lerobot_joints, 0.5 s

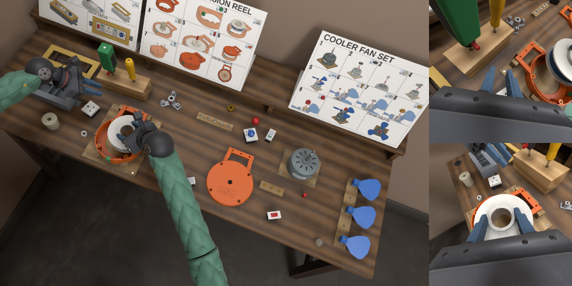R joints 32 8 -46 94 -131 61 -25, 761 222 117, 24 75 -62, 95 -31 0, 57. L joints 33 52 -40 86 -90 51 -45, 866 406 98, 43 -57 -69, -80 -60 0, 24. Torso joints 812. Base. Camera 350 -184 1201, 42 10 -90, 41 -91 9
{"right_j1.pos": 31.6, "right_j2.pos": 8.0, "right_j3.pos": -45.7, "right_j4.pos": 93.6, "right_j5.pos": -130.8, "right_j6.pos": 60.9, "right_j7.pos": -24.8, "right_grip.pos": 51, "left_j1.pos": 33.4, "left_j2.pos": 52.5, "left_j3.pos": -39.5, "left_j4.pos": 86.1, "left_j5.pos": -90.3, "left_j6.pos": 51.1, "left_j7.pos": -44.9, "left_grip.pos": 22, "t1.pos": 811.6, "forward.pos": 0.0, "left.pos": 0.0, "turn_left.pos": 0.0}

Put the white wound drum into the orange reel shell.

{"right_j1.pos": 30.5, "right_j2.pos": 5.9, "right_j3.pos": -47.3, "right_j4.pos": 92.1, "right_j5.pos": -133.4, "right_j6.pos": 58.6, "right_j7.pos": -23.7, "right_grip.pos": 42, "left_j1.pos": 33.4, "left_j2.pos": 52.5, "left_j3.pos": -39.6, "left_j4.pos": 86.1, "left_j5.pos": -90.4, "left_j6.pos": 51.1, "left_j7.pos": -44.8, "left_grip.pos": 22, "t1.pos": 811.7, "forward.pos": -0.1, "left.pos": 0.0, "turn_left.pos": 0.0}
